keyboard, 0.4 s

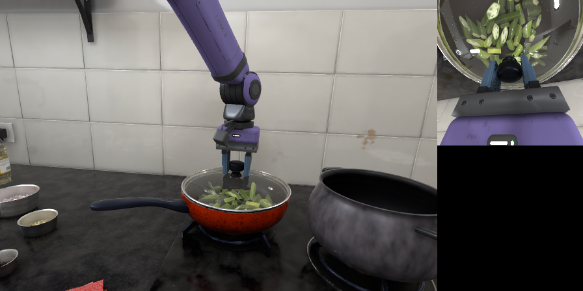R 49 188 554, 0 100 0, -97 0 24, 39. Camera 339, 1 23 97, 100 -3 0

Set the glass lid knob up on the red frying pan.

> f2 z26
